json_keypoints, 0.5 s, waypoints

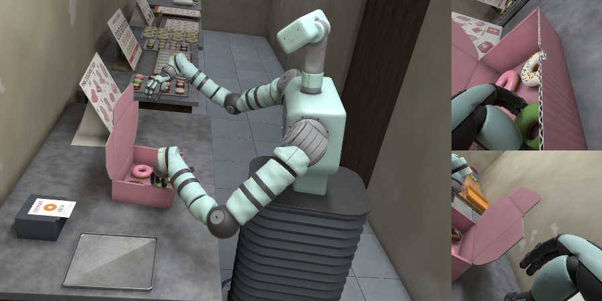R 597 -292 1016, 23 44 -87, 40 77 50, 35, tips 13 16 104, 18 63 105, 4 63 105. L 483 56 826, 0 0 -100, -54 84 0, 60, tips 12 -2 105, 18 -75 106, 3 -75 105. Base. Camera 255 1302 1676, 1 -88 -47, -99 -8 13
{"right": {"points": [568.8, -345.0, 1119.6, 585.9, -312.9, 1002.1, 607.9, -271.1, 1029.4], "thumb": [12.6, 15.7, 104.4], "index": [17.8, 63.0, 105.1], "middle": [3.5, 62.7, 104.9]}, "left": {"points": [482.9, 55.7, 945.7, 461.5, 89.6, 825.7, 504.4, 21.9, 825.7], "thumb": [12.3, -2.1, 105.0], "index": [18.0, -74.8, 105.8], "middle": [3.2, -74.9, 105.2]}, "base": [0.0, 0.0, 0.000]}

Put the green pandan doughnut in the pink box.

{"right": {"points": [564.4, -323.1, 1139.8, 583.5, -293.4, 1021.9, 609.5, -254.3, 1048.3], "thumb": [12.8, 16.4, 104.4], "index": [17.7, 62.7, 105.4], "middle": [3.6, 62.8, 104.9]}, "left": {"points": [483.0, 55.3, 941.8, 465.5, 83.2, 821.8, 500.8, 27.5, 821.9], "thumb": [12.8, -7.6, 105.0], "index": [18.0, -71.3, 105.8], "middle": [3.2, -73.4, 105.2]}, "base": [0.2, 0.1, 0.000]}
